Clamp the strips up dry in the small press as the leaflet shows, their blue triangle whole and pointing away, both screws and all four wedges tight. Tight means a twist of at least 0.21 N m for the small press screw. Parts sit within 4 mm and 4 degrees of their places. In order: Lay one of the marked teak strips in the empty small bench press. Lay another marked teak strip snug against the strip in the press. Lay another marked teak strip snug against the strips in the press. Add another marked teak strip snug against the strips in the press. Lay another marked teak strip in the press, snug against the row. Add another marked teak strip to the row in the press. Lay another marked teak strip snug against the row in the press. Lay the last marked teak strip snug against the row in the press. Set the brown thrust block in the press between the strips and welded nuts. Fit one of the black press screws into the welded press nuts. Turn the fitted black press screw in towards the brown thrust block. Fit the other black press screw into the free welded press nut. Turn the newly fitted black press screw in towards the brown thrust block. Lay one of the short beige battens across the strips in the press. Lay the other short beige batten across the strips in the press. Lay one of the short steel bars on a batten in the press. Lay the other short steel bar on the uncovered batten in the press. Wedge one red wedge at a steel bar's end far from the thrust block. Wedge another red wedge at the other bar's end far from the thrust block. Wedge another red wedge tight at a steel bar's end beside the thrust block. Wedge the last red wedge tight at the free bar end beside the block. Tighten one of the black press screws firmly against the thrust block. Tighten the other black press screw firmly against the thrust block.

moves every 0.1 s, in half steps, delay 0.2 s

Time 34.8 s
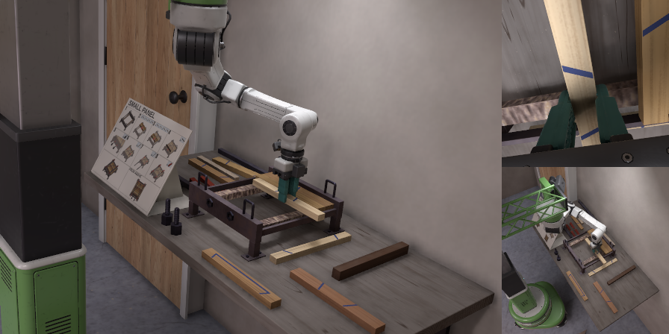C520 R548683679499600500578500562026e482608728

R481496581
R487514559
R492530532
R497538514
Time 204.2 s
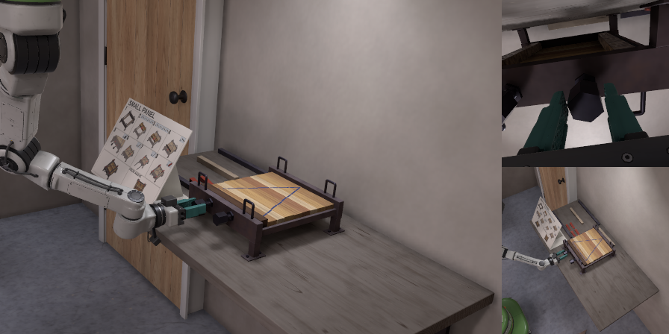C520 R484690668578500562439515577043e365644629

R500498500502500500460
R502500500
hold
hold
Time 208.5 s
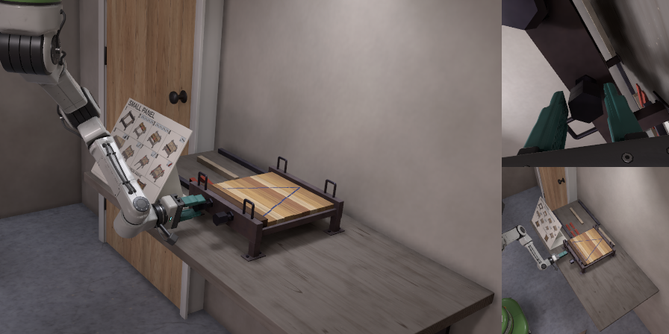C520 R485689668578500562479594526043e397621662

R498498500410500429500
R500498500408502427500
R500498500408502427500
R500500498410500429500e458528469
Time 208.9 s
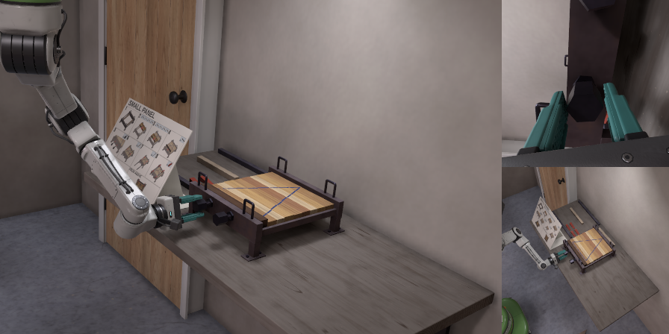C520 R485689669578500562529589463043e386626657

R500500498410500429500
R500500500408500429500
R500500502408500427500
R500498500410500427500
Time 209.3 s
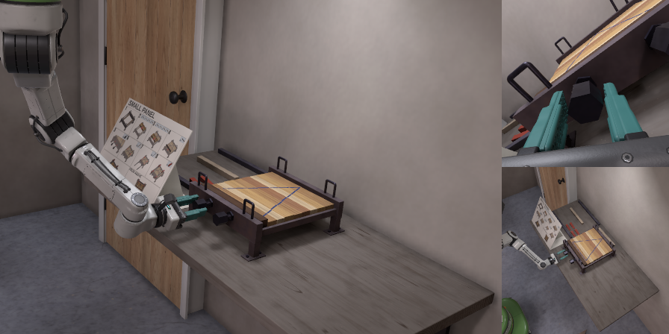C520 R485690668579500562558535426043e380630653

R498498500410500429500
R498498500408500429500
R500500500408500429500
R500500498408500427500
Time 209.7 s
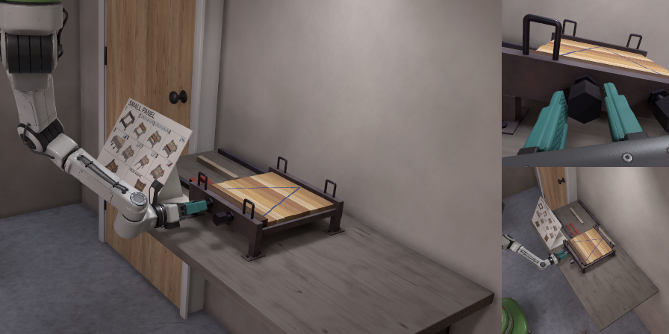C520 R485689669579500562552445435043e373635646

R500500500410500427500e480520467
R500500500410500429500
R500500500408500429500
R500498500408500429500
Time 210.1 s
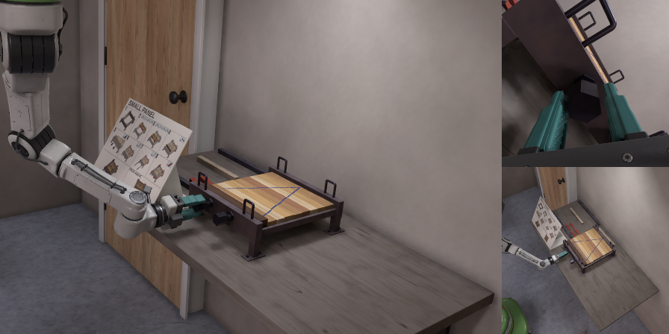C520 R485690668579500562515403481043e370638641

R500498500416500433460
R500498500446500457460
R498500500477500483460
hold
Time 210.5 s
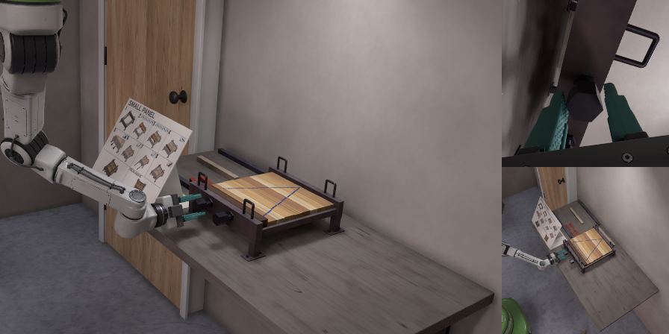C520 R485689668578500562467416542043e368641636

R500500500500500500462
hold
hold
hold
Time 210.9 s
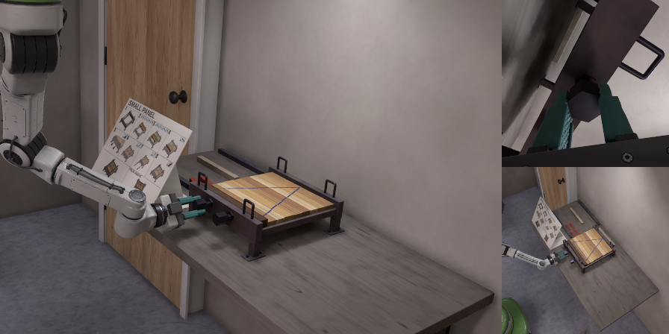C520 R485690668579501562461423550032e367642635

R500498500536500528500e504498504
R500498500573500556500
R500498502592500571500
R500498502592500571500
R500498502592500571500
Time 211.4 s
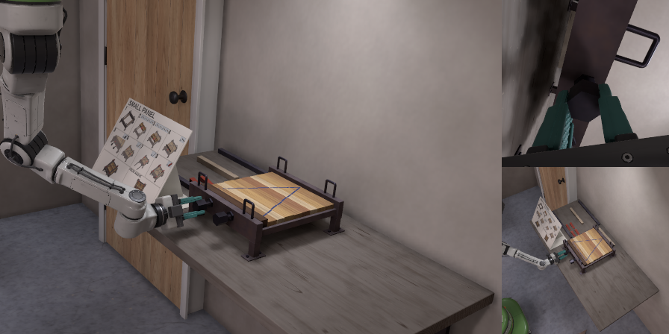C520 R485690668578501562478407529032e368641637

R500498502592500571500e515486525
R500498500592500571500
R500498500592502571500
R500496500592502571500
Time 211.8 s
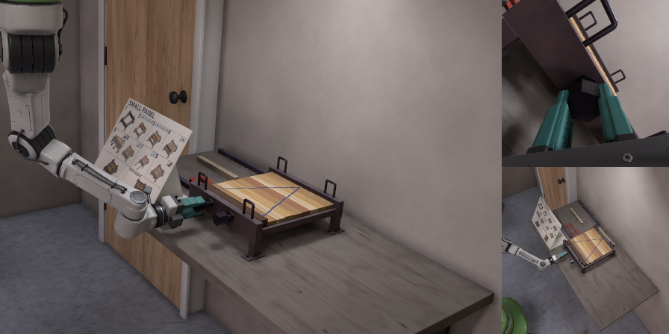C520 R485690668578500562534416458032e372637644

R502496500592502571500
R502496500592502573500
R502496500592502573500
R502496500592502573500e527478526
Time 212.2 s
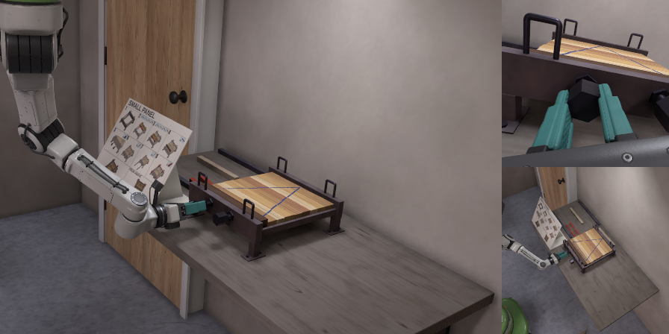C520 R485690669578500562561483423032e378633650

R502496500590500571500
R502498500590500571500
R500500500494500496500
hold
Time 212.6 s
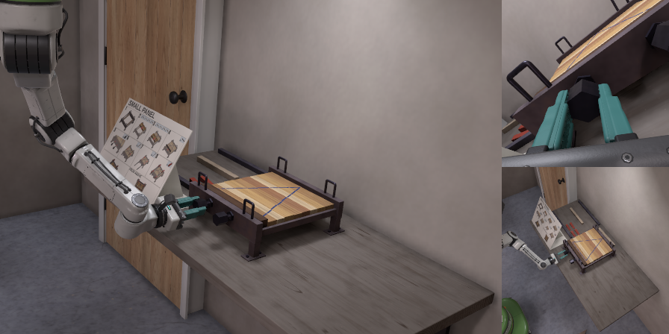C520 R485690669578500562550560437032e384628655

hold
hold
hold
R500500500500500500510
